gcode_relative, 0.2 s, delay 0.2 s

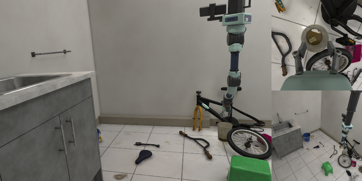R 161 -240 273, 20 -29 -94, -64 -76 10, 66. Base. Camera -685 1766 1072, 72 -65 -22, -68 -73 -7

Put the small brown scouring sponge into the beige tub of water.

G91 G1 X-3.0 Y4.7 Z29.3 A-2.9 B-1.7 C0.0 S66.1
